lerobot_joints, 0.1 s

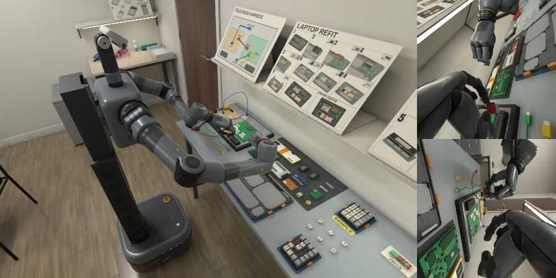R joints 21 73 -36 75 -28 57 28, 607 -338 116, 71 30 -64, -23 96 19, 8, tips 17 29 108, 25 64 109, 6 44 75, -13 41 66. L joints 56 23 -79 104 2 -61 55, 521 -172 100, 43 -5 -90, -61 72 -33, 5, tips 16 -30 107, 25 -59 109, 6 -45 63, -14 -43 57. Torso joints 630. Base. Camera -11 -1042 877, 33 71 -62, 89 -46 -6
{"right_j1.pos": 20.8, "right_j2.pos": 72.5, "right_j3.pos": -35.7, "right_j4.pos": 74.8, "right_j5.pos": -27.8, "right_j6.pos": 57.1, "right_j7.pos": 28.1, "right_grip.pos": 8, "right_thumb_x.pos": 16.7, "right_thumb_y.pos": 29.1, "right_thumb_z.pos": 107.6, "right_index_x.pos": 25.5, "right_index_y.pos": 63.5, "right_index_z.pos": 109.0, "right_middle_x.pos": 5.6, "right_middle_y.pos": 43.6, "right_middle_z.pos": 74.9, "right_ring_x.pos": -13.2, "right_ring_y.pos": 40.7, "right_ring_z.pos": 66.1, "left_j1.pos": 55.8, "left_j2.pos": 22.9, "left_j3.pos": -78.5, "left_j4.pos": 104.3, "left_j5.pos": 2.5, "left_j6.pos": -60.9, "left_j7.pos": 55.1, "left_grip.pos": 6, "left_thumb_x.pos": 16.3, "left_thumb_y.pos": -30.5, "left_thumb_z.pos": 107.3, "left_index_x.pos": 25.1, "left_index_y.pos": -59.5, "left_index_z.pos": 109.5, "left_middle_x.pos": 5.6, "left_middle_y.pos": -45.1, "left_middle_z.pos": 63.1, "left_ring_x.pos": -13.6, "left_ring_y.pos": -43.2, "left_ring_z.pos": 56.7, "t1.pos": 629.6, "forward.pos": 0.0, "left.pos": 0.0, "turn_left.pos": 0.0}

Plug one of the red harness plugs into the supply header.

{"right_j1.pos": 20.8, "right_j2.pos": 72.6, "right_j3.pos": -35.8, "right_j4.pos": 74.8, "right_j5.pos": -27.9, "right_j6.pos": 57.0, "right_j7.pos": 28.2, "right_grip.pos": 8, "right_thumb_x.pos": 16.0, "right_thumb_y.pos": 28.7, "right_thumb_z.pos": 107.6, "right_index_x.pos": 26.0, "right_index_y.pos": 64.1, "right_index_z.pos": 109.3, "right_middle_x.pos": 5.6, "right_middle_y.pos": 43.6, "right_middle_z.pos": 75.0, "right_ring_x.pos": -13.4, "right_ring_y.pos": 40.7, "right_ring_z.pos": 66.2, "left_j1.pos": 57.0, "left_j2.pos": 30.4, "left_j3.pos": -78.9, "left_j4.pos": 104.4, "left_j5.pos": 2.6, "left_j6.pos": -50.2, "left_j7.pos": 48.3, "left_grip.pos": 0, "left_thumb_x.pos": 20.3, "left_thumb_y.pos": -50.5, "left_thumb_z.pos": 97.3, "left_index_x.pos": 24.1, "left_index_y.pos": -39.5, "left_index_z.pos": 95.5, "left_middle_x.pos": 5.6, "left_middle_y.pos": -45.1, "left_middle_z.pos": 63.0, "left_ring_x.pos": -13.5, "left_ring_y.pos": -43.3, "left_ring_z.pos": 56.8, "t1.pos": 629.6, "forward.pos": 0.0, "left.pos": 0.0, "turn_left.pos": 0.0}
